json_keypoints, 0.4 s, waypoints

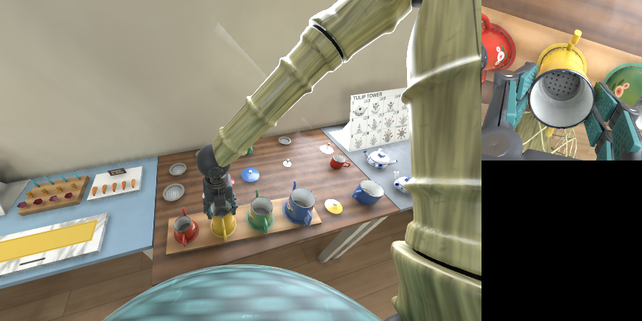R 450 54 937, 0 0 -100, 16 -99 0, 67. Base. Camera 131 -3 1489, 70 -2 -71, -3 -100 0
{"arm": {"points": [450.2, 54.3, 1056.7, 443.0, 97.5, 936.7, 457.3, 11.4, 936.6]}, "base": [0.0, 0.0, 0.000]}

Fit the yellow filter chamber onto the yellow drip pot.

{"arm": {"points": [450.2, 54.3, 1055.5, 441.7, 105.9, 935.6, 458.9, 2.9, 935.5]}}
